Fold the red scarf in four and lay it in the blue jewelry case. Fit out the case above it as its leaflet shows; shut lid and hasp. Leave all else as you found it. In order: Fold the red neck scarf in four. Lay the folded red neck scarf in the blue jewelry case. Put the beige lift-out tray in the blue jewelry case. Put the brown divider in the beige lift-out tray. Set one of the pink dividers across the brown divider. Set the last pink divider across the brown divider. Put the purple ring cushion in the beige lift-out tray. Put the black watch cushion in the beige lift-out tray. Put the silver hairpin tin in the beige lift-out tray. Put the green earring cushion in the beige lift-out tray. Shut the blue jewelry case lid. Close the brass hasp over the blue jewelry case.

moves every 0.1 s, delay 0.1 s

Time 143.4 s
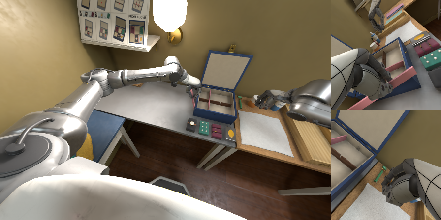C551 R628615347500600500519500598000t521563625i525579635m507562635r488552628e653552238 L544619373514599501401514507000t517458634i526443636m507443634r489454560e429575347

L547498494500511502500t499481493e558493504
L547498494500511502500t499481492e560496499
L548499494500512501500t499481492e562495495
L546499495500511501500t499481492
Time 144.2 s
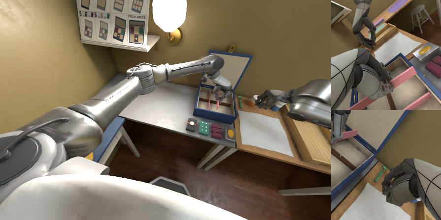C551 R628615347500600500519500598000t521563625i525579635m507562635r488552628e653552238 L582620369509599495408510537000t517458634i526443636m507443634r489454560e476569345

L514503499t498481493
L506501500t498481493
L501500499t498481492i498509496
Lt498481492
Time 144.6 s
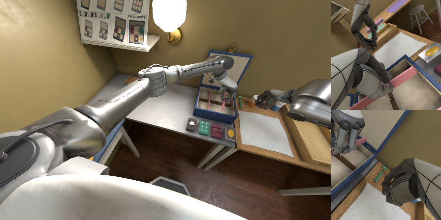C551 R628615347500600500519500598000t521563625i525579635m507562635r488552628e652552238 L589621369509600496408510538000t517458634i526443636m507443634r489454560e486568341

Lt498481493
Lt498482493
Lt498482493
Lt498481493
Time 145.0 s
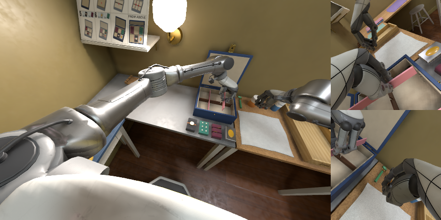C551 R628615347500600500519500598000t521563625i525579635m507562635r488552628e653552238 L589621369509600496408510538000t517458634i526443635m507443634r489454560e486568341

L497499499t498481492i498508497
Lt498481492
Lt498481492
Lt498482493
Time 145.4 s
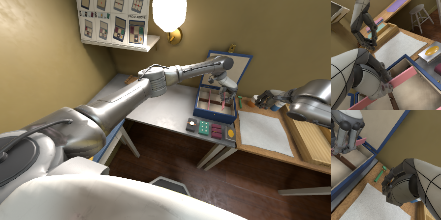C551 R628615347500600500519500598000t521563625i525579635m507562635r488552628e653552238 L589621369509600496408510538000t517458634i527442635m507443635r489454560e486568341

Lt498482493
L498499499t498482493
L497502498501497498500t498482493
L495506498501494497500t498482493
L495508497501495497500t498482493
L497507497t498482493
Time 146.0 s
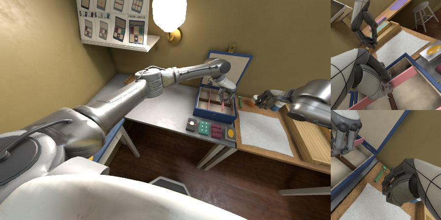C551 R628615347500600500519500598000t521563625i525579635m507562635r488552628e653552238 L588623369511599498406512533000t517458634i527442635m507443635r489454560e482570342

L498505496500499499500t498482493
L499503496t498482493
L498501497499500500500t498482493
L498501499498500501500t498482493
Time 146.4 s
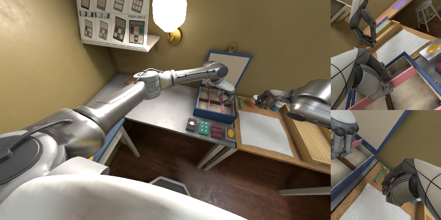C551 R628615347500600500519500598000t521563625i525579635m507562635r488552628e653552238 L588626368513599498406513532000t517458634i527442635m507443635r489454560e479573342

L498500500498500501500t498482493
L499500499498500500500t498482493
L499499500t498482493
Lt498482493
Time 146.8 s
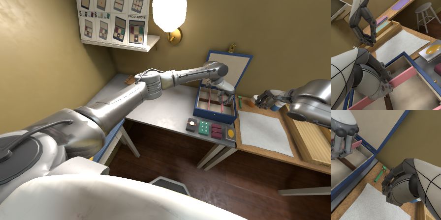C551 R628615347500600500519500598000t521563625i525579635m507562635r488552628e653552238 L588626368512599495406513532000t517458634i527442636m507443635r489454560e481573342

Lt498482493
Lt498482493
Lt498482493
Lt498482493
Lt498482493
L498499499499500501500t498482493
L498500499t498482493
L499500499t498482493
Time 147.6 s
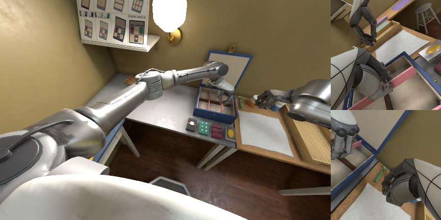C551 R628615347500600500519500598000t521563625i525579635m507562635r488552628e653552238 L588627368511599494406512531000t517458634i527442636m507443635r489454560e482573341

L499501499t498482493
L499503499499500500500t498482493
L499505498t497482493
L499505498t497482493
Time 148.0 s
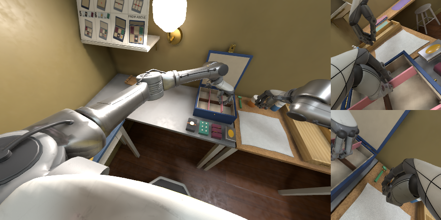C551 R628615347500600500519500598000t521563625i525579635m507562635r488552628e653552238 L588628368511599493406513531000t517458634i527442636m507443635r489454560e483573341

L498504499501500500500t497482493
Lt497482493
Lt497482493
Lt497482493
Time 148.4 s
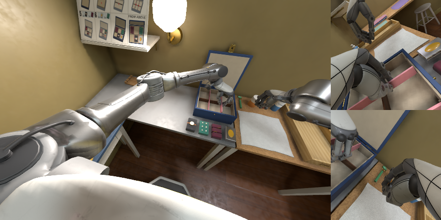C551 R628615347500600500519500598000t521563625i525579635m507562635r488552628e653552238 L588630368511599493406512531000t517458634i527442636m507443635r489454560e483574340

Lt497482493
Lt497482493
L499501499t497482493
L498503499t497482493e506497499
L498504498t497482493e506498499
L498502499t497482493e505500498
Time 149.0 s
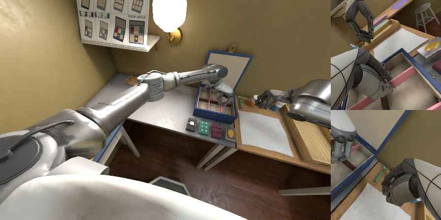C551 R628615347500600500519500598000t521563625i525579635m507562635r488552628e653552238 L588631368511599493406512532000t517458634i527442636m507443635r489454560e483574340

Lt497482493
L498500499t497482493
Lt497482493
Lt497482493
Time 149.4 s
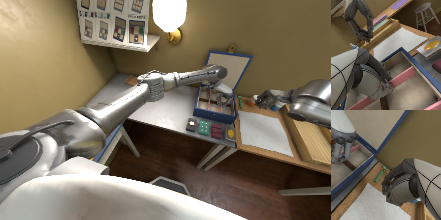C551 R628615347500600500519500598000t521563625i525579635m507562635r488552628e653552238 L588632368511599493406512531000t517458634i527442636m507443635r489454560e483574340

Lt497482493
L499501499t497482493
L499504499t497482493
L499506498t497482493
L498506498t497482493
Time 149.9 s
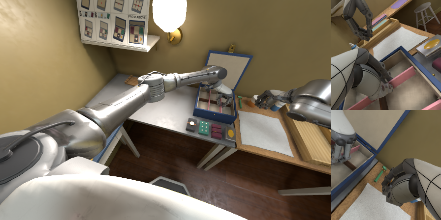C551 R628615347500600500519500598000t521563625i525579635m507562635r488552628e653552238 L588633368511599493406512531000t517458634i527442636m507443635r489454560e484575340

L498503499t497482493
Lt497482493
Lt497482493
Lt497482493
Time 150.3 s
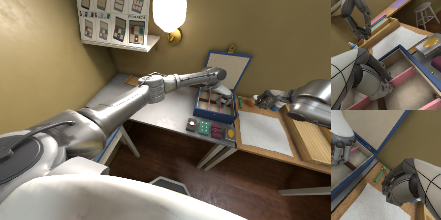C551 R628615347500600500519500598000t521563625i525579635m507562635r488552628e653552239 L588635368511599493406512532000t517458634i527442636m507443634r489454560e484576340

Rt496480507i495497500m499488487r501490487 Lt498486495i498507498m499505498
Rt493461509i493499500m499482457r502485458 Lt499495498i499502499m500502499
Rt494467507i494503500m500487451r501495446 Lt500501500i500499500m500499500
Rt495471503i496507500m501499464r500504461
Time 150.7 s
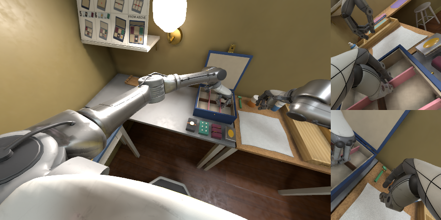C551 R628615347500600500519500598007t517537633i519577635m505544605r489537599e653552239 L588635368511599493406512532000t517458634i527442636m508442635r489454560e484576340

Rt497482500i498510500m501504485 Lt500501500i500499500m500499500
Rt498484500i499511500m500502495 Li500499500m500499500
Rt498487500i499511500m500500498 Lt500503500i500497500m500497500
Rt498488500i500511500 Lt499507500i500492500m500493500r500501503
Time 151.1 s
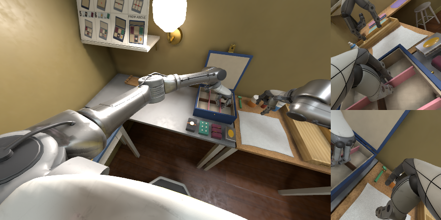C551 R628615347500600500519500598039t512513634i516590635m506547581r489544572e653552238 L588635368511599493406512531004t517460634i527440636m508440635r489454560e484576339

Rt498489500i500511500 Li499493500r500502506
Rt498489500i500511500 Lt499504500r500502508
Rt498489500i500510500 Lt500501500m499498500r500502507
Rt498490499i500510499 Lr500501505
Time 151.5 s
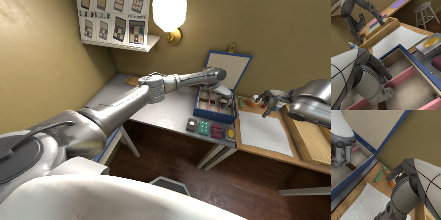C551 R628615347500600500519500598061t510498634i516604635m506547580r489544572e653552238 L588635368511599493406512531017t516466634i526433636m508434635r489456567e484576339

hold
hold
Lr500500501
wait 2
L498495498
L498490498
